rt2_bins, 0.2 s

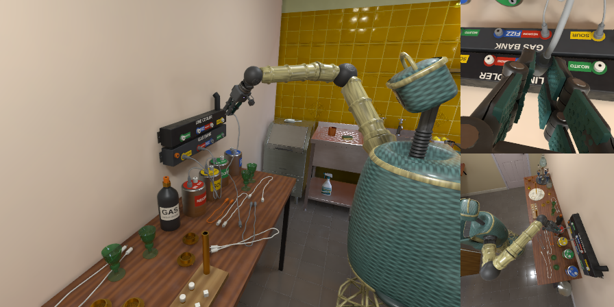R 835 -235 565, 62 -19 -76, 33 94 3, 15. Base. Camera 256 916 804, 42 -84 -35, -89 -45 1

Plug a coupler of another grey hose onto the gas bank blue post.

0 141 97 99 126 124 145 255 128 128 128
